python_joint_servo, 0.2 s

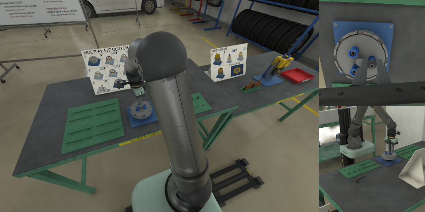R joints -17 23 -11 105 5 53 -93, 526 67 93, 0 0 -100, 99 12 0, 20. Torso joints 469. Base. Camera 6 124 625, 62 -22 -75, -34 -94 0
arm.servo_j([-0.290, 0.400, -0.187, 1.825, 0.087, 0.925, -1.628])
arm.gripper.move(0.020)
torso.move(0.469)
base.move(0.000, 0.000, 0.000)

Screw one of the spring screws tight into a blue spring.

arm.servo_j([-0.386, 0.411, -0.307, 1.825, 0.148, 0.930, -1.219])
arm.gripper.move(0.000)
